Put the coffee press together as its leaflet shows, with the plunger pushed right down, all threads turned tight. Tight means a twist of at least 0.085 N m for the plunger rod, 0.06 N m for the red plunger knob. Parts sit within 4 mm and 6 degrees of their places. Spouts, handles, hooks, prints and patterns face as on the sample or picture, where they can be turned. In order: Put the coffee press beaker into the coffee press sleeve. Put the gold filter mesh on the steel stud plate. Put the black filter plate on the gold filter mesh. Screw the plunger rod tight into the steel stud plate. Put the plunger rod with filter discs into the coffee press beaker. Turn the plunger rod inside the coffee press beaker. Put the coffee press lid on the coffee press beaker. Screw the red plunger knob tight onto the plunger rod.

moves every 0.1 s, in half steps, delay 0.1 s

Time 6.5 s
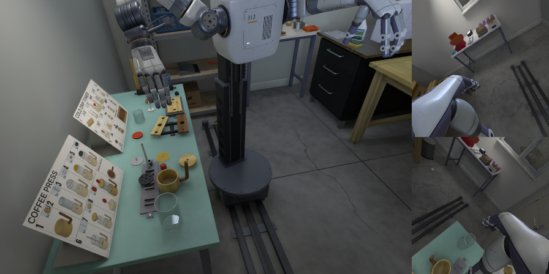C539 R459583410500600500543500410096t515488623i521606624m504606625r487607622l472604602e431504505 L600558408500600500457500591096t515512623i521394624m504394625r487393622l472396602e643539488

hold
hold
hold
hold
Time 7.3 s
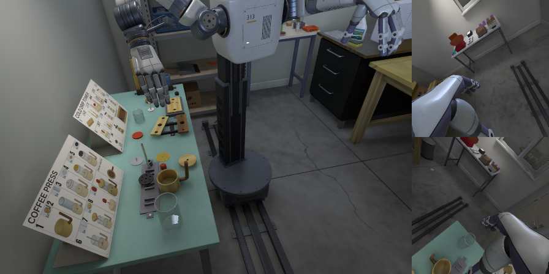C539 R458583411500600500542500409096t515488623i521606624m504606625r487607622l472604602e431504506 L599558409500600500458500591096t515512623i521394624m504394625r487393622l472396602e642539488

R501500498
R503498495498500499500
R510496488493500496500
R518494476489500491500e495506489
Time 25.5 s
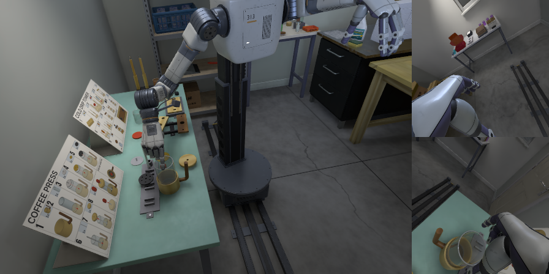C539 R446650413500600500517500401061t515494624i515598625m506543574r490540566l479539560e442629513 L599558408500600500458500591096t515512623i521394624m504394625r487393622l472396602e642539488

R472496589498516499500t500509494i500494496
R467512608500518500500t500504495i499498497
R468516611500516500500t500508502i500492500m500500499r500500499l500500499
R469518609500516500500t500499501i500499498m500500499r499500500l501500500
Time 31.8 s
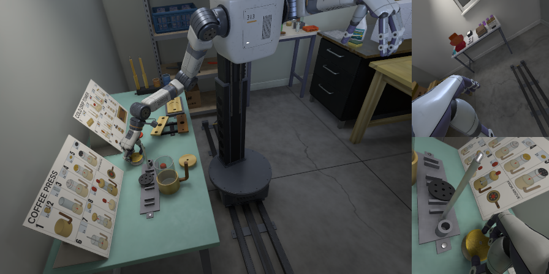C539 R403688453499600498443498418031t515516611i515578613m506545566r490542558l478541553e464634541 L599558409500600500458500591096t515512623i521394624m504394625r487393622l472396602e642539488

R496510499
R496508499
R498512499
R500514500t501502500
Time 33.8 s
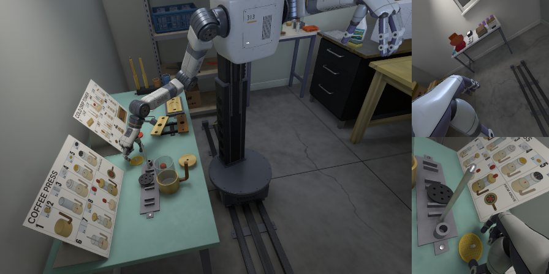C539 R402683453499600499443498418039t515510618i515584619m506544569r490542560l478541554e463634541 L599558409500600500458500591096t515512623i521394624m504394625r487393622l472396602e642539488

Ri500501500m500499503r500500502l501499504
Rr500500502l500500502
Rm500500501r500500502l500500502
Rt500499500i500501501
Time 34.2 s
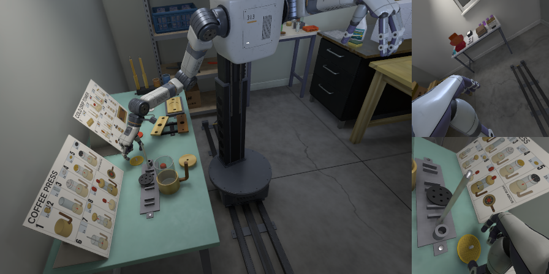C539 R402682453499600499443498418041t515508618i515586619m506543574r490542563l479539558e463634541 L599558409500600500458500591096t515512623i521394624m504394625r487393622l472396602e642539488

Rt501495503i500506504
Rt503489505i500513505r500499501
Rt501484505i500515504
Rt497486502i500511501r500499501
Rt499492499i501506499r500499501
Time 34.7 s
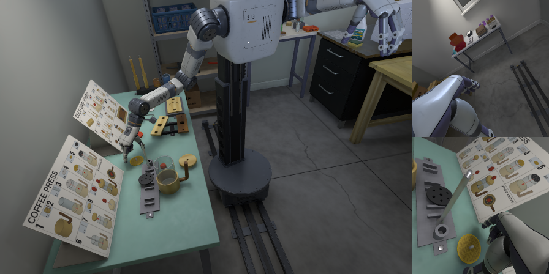C539 R402682453499600499443498418065t517493624i515603625m506544574r490541565l478539559e463634541 L599558409500600500458500591096t515512623i521394624m504394625r487393622l472396602e642539488

Rt499497499i500502499
Rr500500501
hold
hold
Ri500504499
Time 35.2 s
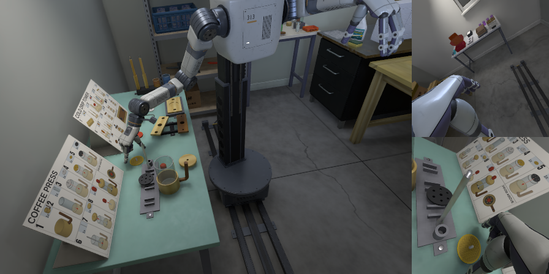C539 R402682453499600499443498418069t515488623i515602625m506544574r490540566l478539559e463634541 L599558409500600500458500591096t515512623i521394624m504394625r487393622l472396602e642539488

hold
hold
hold
R500474500t500514502i500490502
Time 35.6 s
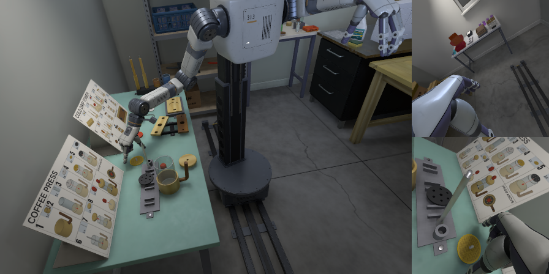C539 R402682453499600499443498418071t515488623i515606624m506544574r490540566l478539559e463634541 L599558409500600500458500591096t515512623i521394624m504394625r487393622l472396602e642539488

R500444500i500489502
R498410499
R502396497500502500500i500496500
R509390482500508500500t500495499i500497500
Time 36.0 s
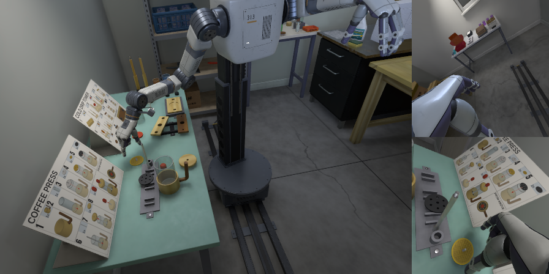C539 R402670453499600498442498418051t515503627i515595626m506544574r490540566l478539559e461632543 L599558409500600500458500591096t515512623i521394624m504394625r487393622l472396602e642539488

R519394464500516500500t501510501i501481501m500500498r500500498l500500499
R531414442503526499500t500499499i500499500m500500501r499500500l501500500
R541436427503534499500t500498498m500500501r500500501
R545454417503540499500t500494498m500500501r500500501l500500501
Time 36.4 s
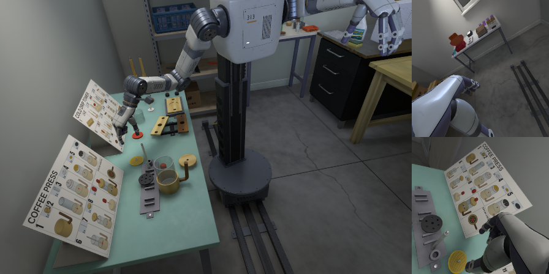C539 R407651445499600499432499426045t515505626i515586626m506544574r490540565l479539559e455632537 L599558409500600500458500591096t515512623i521394624m504394625r487393622l472396602e642539488

R546460415501542498500t500501500i500497500
R546470415501542498500t501519501i501480500m500500497r500500497l500500498
R544482419502540501500t500507500i500496500m500500499r500500499l501500500
R539522430502534501500t500495499i500508499m500500501r500500501
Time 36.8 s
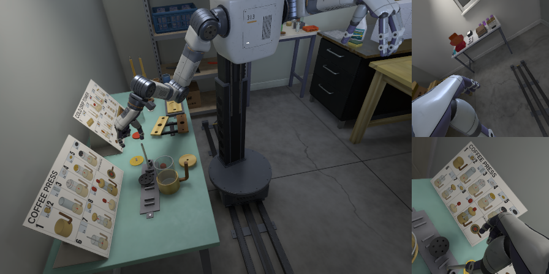C539 R416644429500600500414500448035t516511626i516579626m506544573r490540565l478539559e453636515 L599558409500600500458500591096t515512623i521394624m504394625r487393622l472396602e642539488

R530562443500526500500t499489499i499514499l500500501
R519598467501514498500m500500501r500500501
R509610487500506500500
R502616501
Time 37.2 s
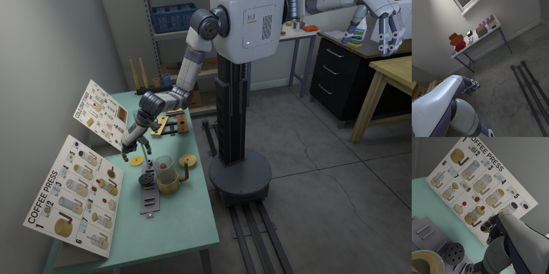C539 R421656419500600501407500462051t515502624i515592625m506544574r490540566l479539559e459639503 L599558408500600500458500591096t515512623i521394624m504394625r487393622l472396602e642539488

R499612502e523510530
R499594502
R500568500
R500536500
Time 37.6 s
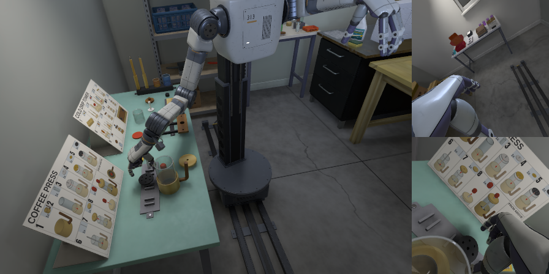C539 R421677419499600501407500463051t515501624i515592625m506544574r490540566l478539559e464641508 L599558409500600500458500591096t515512623i521394624m504394625r487393622l472396602e642539488

hold
R500500500
hold
hold
R500518500
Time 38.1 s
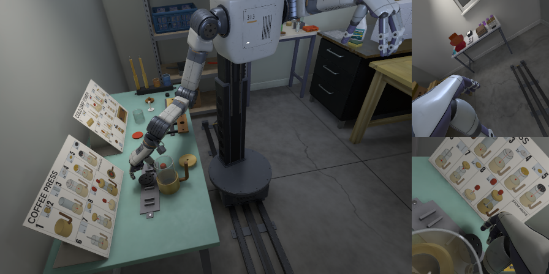C539 R421680419499600501407500463051t515501624i515592625m506544574r490540566l478539559e465642509 L599558409500600500458500591096t515512623i521394624m504394625r487393622l472396602e642539488

R502536501
R502542501
R500530500
R500518500
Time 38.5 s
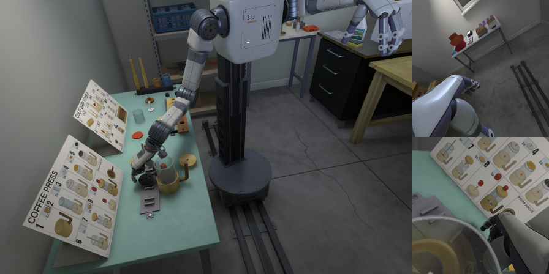C539 R421686419499600501407500463051t515501624i515592625m506544574r490540566l478539559e466642509 L599558409500600500458500591096t515512623i521394624m504394625r487393622l472396602e642539488

hold
hold
hold
Rt500505500i500495500
hold
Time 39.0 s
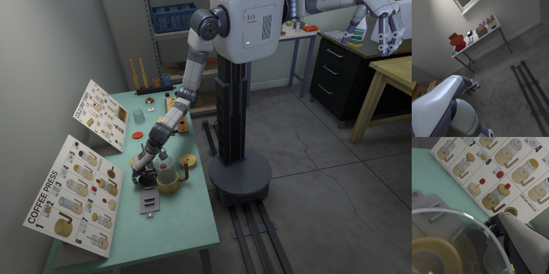C539 R421687420499600501407500463051t515501624i515592625m506544574r490540566l478539559e467642509 L599558409500600500458500591096t515512623i521394624m504394625r487393622l472396602e642539488

Rt500505500i500495500
Rt500504500i500495500
Rt500504500i500495500
Rt500504500i500495500
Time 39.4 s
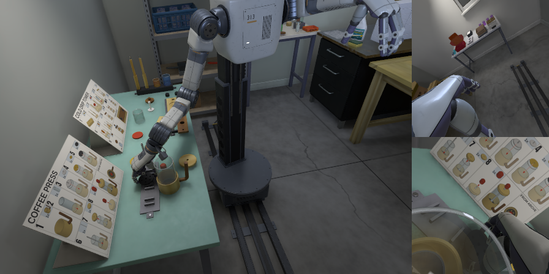C539 R421687420499600501407500463041t515508624i515585625m506544574r490540566l478539559e467642509 L599558409500600500458500591096t515512623i521394624m504394625r487393622l472396602e642539488

Rt500504500i500495500
Rt500503500
Rt501509500i501491500m500500497r500500498l501500498
Rt501515499i501485499r500500497
R500492500t501516499i501485499m500500497r500500497l501500497
R500480500t501517498i502484498m500500497r500500497
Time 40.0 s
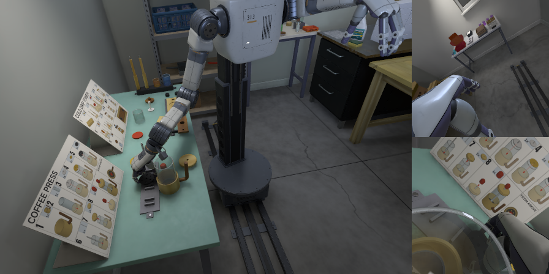C539 R421687420499600501407500463038t515510624i515581625m506544572r490540564l479539558e467642509 L599558409500600500458500591096t515512623i521394624m504394625r487393622l472396602e642539488

R500458500i502483498m500500497r500500497l501500497
R500430500m500500497r500500497
R500406500m500500497r500500497l500500498e475490491
R500390500m500500497r500501497l500500498
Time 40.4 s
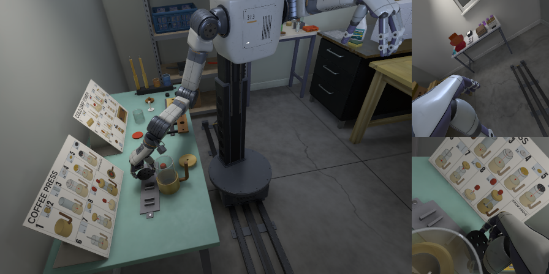C539 R421677420499600501407499463037t515510624i515581626m506544568r490540560l479539555e466642509 L599558409500600500458500591096t515512623i521394624m504394625r487393622l472396602e642539488

R498384503501498498500
R493382510501494498500m500500497r500501498l500501498
R484398528500486500500
R470422552500474500500
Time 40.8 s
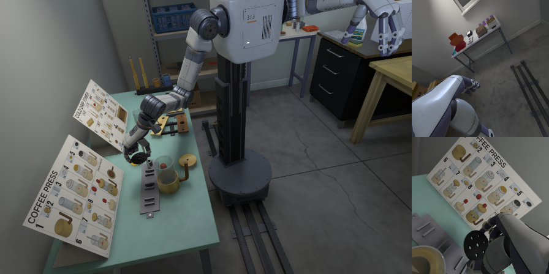C539 R420654421499600501408500460037t515510624i515581626m506544565r490541558l479540552e460639506 L599558409500600500458500591096t515512623i521394624m504394625r487393622l472396602e642539488

R459452573500464500500m500501499r499501499l500501499
R453476582500460500500e472476597
R453494586501460498500
R454502585499460497500r500502499l500501500
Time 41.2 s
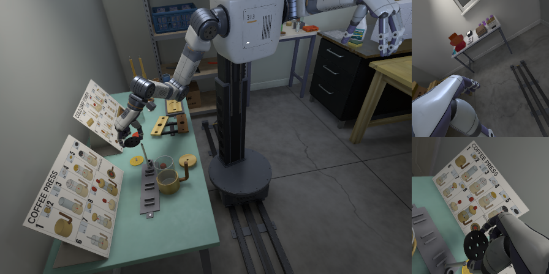C539 R412646435499600501420500440038t515510624i515581626m506545563r490542557l478541551e454636518 L599558409500600500458500591096t515512623i521394624m504394625r487393622l472396602e642539488

R454520580498460499500
R458546575498462499500
R469576558500472500500
R481600536500484500500
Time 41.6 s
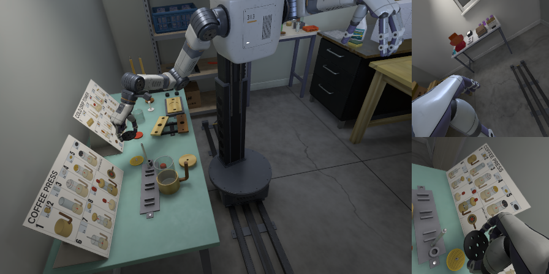C539 R404651450500600500439500421038t515510624i515581626m506545563r490543556l478542551e453630537 L599558409500600500458500591096t515512623i521394624m504394625r487393622l472396602e642539488

R494614513
R499618502
R501606498
R502584501
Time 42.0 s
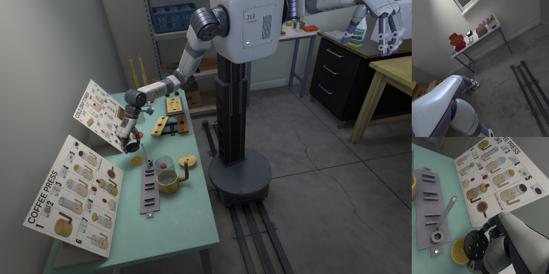C539 R402673453500600500443501418038t515510624i515581626m506545563r490543556l478542551e460632542 L599558409500600500458500591096t515512623i521394624m504394625r487393622l472396602e642539488

R500552500
R502524501
R500506500
hold
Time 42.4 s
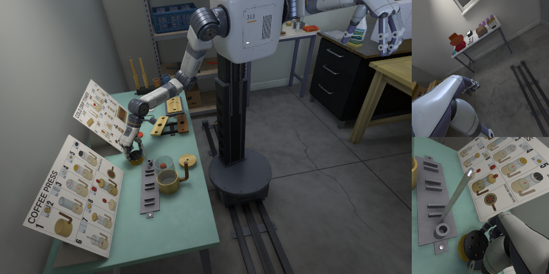C539 R402683453500600500443500418038t515510624i515581626m506545563r490543556l478542551e463634540 L599558409500600500458500591096t515512623i521394624m504394625r487393622l472396602e642539488

hold
R499510497
R501520496
R499522497
R497514498
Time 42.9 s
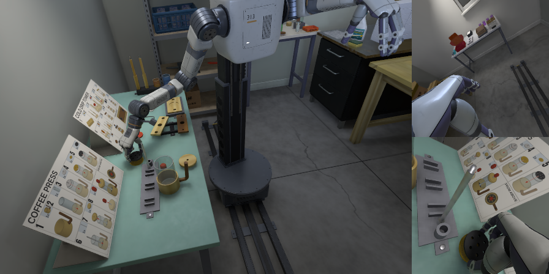C539 R402685453500600500443500418038t515510624i515581626m506545563r490543556l478542551e463634540 L599558409500600500458500591096t515512623i521394624m504394625r487393622l472396602e642539488

R496512499
R497516501
R499520502
R502518501
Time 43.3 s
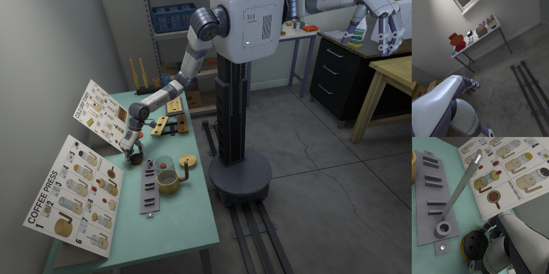C539 R402688453500600500443500418038t515510624i515581626m506545563r490543556l478542551e463635539 L599558409500600500458500591096t515512623i521394624m504394625r487393622l472396602e642539488

R500512500
hold
hold
hold
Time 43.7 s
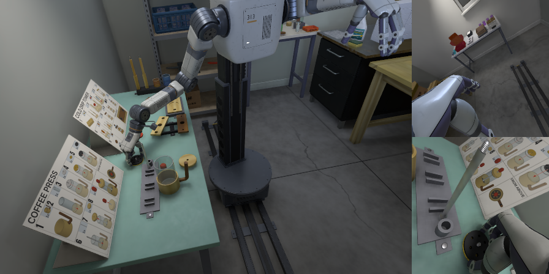C539 R402690453500600500443500418038t515510624i515581626m506545563r490543556l478542551e464635539 L599558409500600500458500591096t515512623i521394624m504394625r487393622l472396602e642539488

hold
R500502500t501508500i500492500
R500500500t500501500i500500501
Rt500498500i500502500
R500498500t500496500i501504500
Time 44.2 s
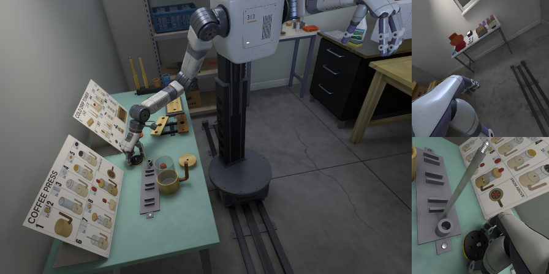C539 R402690453500600500443500418039t515509624i515583626m506545563r490543556l478542551e464635539 L599558409500600500458500591096t515512623i521394624m504394625r487393622l472396602e642539488

R500484500t500491500i500509499m500499503r500499502l500499501
R500466500m500500506r500500504l500500503
R500458500t500496500m500500506r500499504l500499503
R500462500i500501500m500500506r500497504l501498506
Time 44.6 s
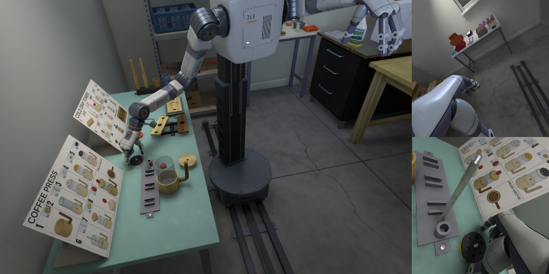C539 R402686453500600500442500418052t515501624i515591625m506544567r490543559l478541553e463635539 L599558409500600500458500591096t515512623i521394624m504394625r487393622l472396602e642539488

R500478500t500501500m500499505r500497504
R500492500m500499504r500499505l500500503
Rl500500502
Rr500500502
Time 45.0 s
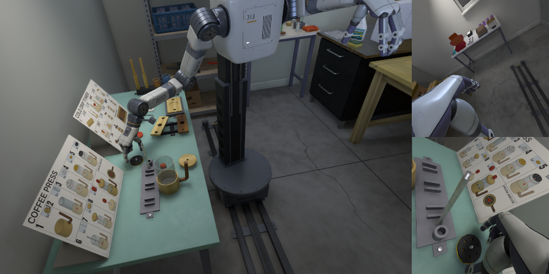C539 R402682453500600500442500418051t515501624i515592625m506543574r490540564l478540558e462634540 L599558409500600500458500591096t515512623i521394624m504394625r487393622l472396602e642539488

Rr500500501
R500486500t500512500i500488500
R500460500
R501428498500498500500t500512500i500489500
R504402498500492500500t500510500i500488500l501500500
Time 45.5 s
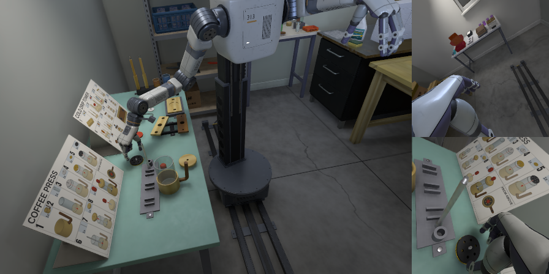C539 R402679453500600500442500418037t515510624i515582626m506543574r490540566l478539559e461633541 L599558409500600500458500591096t515512623i521394624m504394625r487393622l472396602e642539488

R510396492500482500500t500509500i500488500
R516410487500472500500t500509500i500488500e454472508
R523434479500464500500t500509500i500494500
R526454479500460500500t500499500
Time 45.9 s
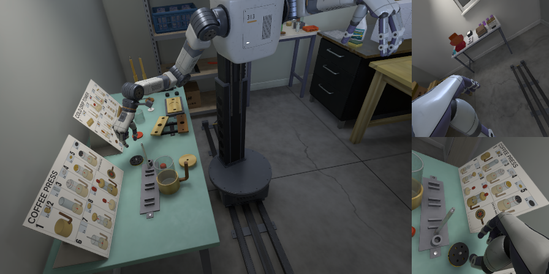C539 R404660451500600500452500412019t515521624i515569626m506543574r490540566l479539559e454628543 L599558409500600500458500591096t515512623i521394624m504394625r487393622l472396602e642539488

R526466479501458498500t501510498i502487497m500500499r500500499l500500499
R525472480499458497500t500504500i500498500m500500501r500500501l500500501
R525472480498460499500t501512498i501490497m500500499r500500499l500500499
R525472480500460500500t502522492i503481491m500500497r500500497l500500498
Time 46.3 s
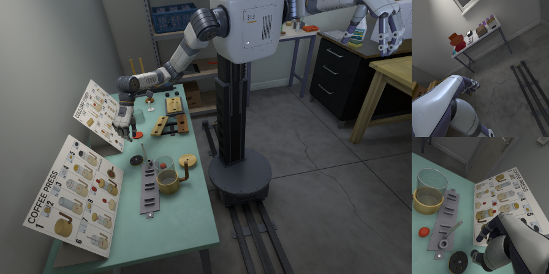C539 R409652447500600500478500403007t515529624i516559624m506543574r490540565l479539559e446623543 L599558409500600500458500591096t515512623i521394624m504394625r487393622l472396602e642539488

R524472478500460500500t500498501i499504501m500501500r500500501l500500501
R523472479500458500500m500500502r500500502l500500501
R525472480500458500500t499490503m500500502r500500502
R525472480501460498500m500500501
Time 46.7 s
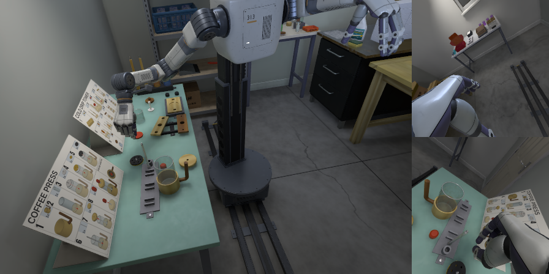C539 R414647443499600500506500400003t516533624i516559624m506544574r490540566l479539559e439618541 L599558409500600500458500591096t515512623i521394624m504394625r487393622l472396602e642539488

R525476480501460498500
R523482479498460499500i500501500
R521502483498466499500
R514528490500478500500
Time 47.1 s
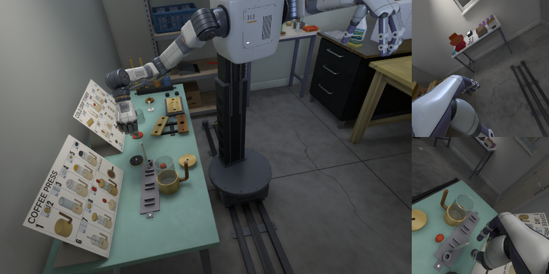C539 R419642439500600500533500406009t515529624i515563625m506544575r490540566l478539559e433614536 L599558409500600500458500591096t515512623i521394624m504394625r487393622l472396602e642539488

R508538496
R501524498500498500500
hold
hold
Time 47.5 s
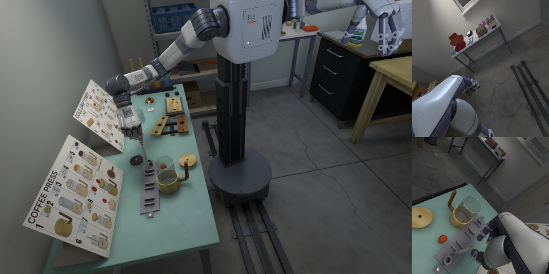C539 R420647438500600500542500409009t515529624i515564625m506544575r490540566l478539559e432615534 L599558409500600500458500591096t515512623i521394624m504394625r487393622l472396602e642539488

hold
R500516500
R500534500
R500544500
R500540500
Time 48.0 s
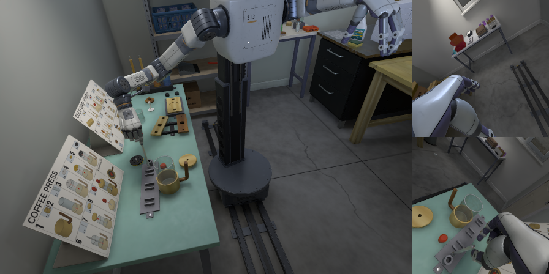C539 R420650438500600500542500409009t515529624i515564625m506544575r490540566l478539559e433616534 L599558409500600500458500591096t515512623i521394624m504394625r487393622l472396602e642539488

R500532500
R500524500
R499514502
hold
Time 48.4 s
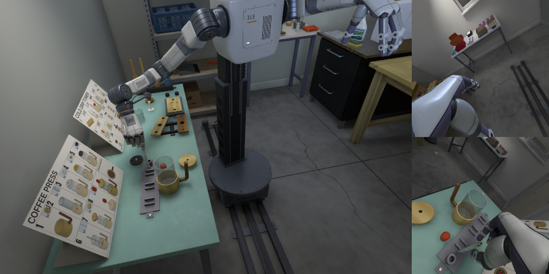C539 R420656438500600500542500409009t515529624i515564625m506544575r490540566l478539559e435618534 L599558409500600500458500591096t515512623i521394624m504394625r487393622l472396602e642539488

hold
hold
Rt500505500i500495500
hold
Rt500505500i501495500
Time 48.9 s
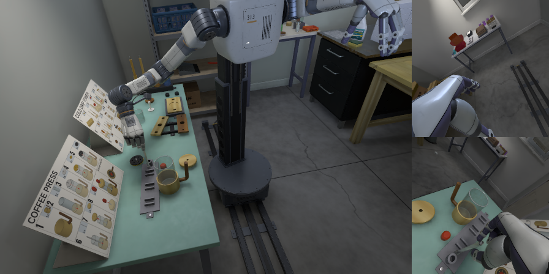C539 R420657438500600500542500409006t515532624i515561626m506544575r490540566l478539559e435618534 L599558409500600500458500591096t515512623i521394624m504394625r487393622l472396602e642539488

Rt500505500i501495500
Rt500504500i501495500
Rt500505500i500495500
Rt500503499i500496499m500500499
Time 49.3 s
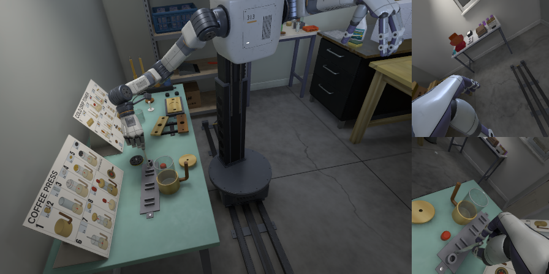C539 R420657438500600500542500409000t515536625i516557626m506544575r490540566l478539559e435618534 L599558409500600500458500591096t515512623i521394624m504394625r487393622l472396602e642539488

Rt501507497i501492497m500500497r500500498l501500498
Rt501512495i502489495r500500497
Rm500500497r500500497l501500497
R501498498t501512496i502489496m500500497r500500497
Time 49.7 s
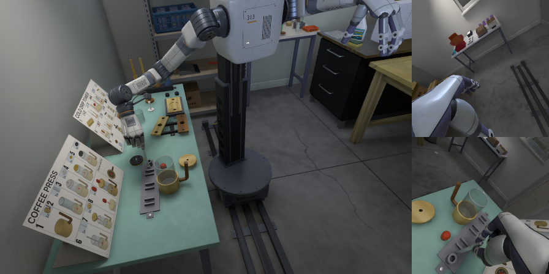C539 R420657438500600500542500409000t515537624i516555625m506544572r490540564l479539558e435618534 L599558409500600500458500591096t515512623i521394624m504394625r487393622l472396602e642539488

R501492498m500500497r500500497l500500498
R500482500m500500497r500500497l500500498
R499468502
R498454503500498500500i502488496m500500497r500500497l500501498
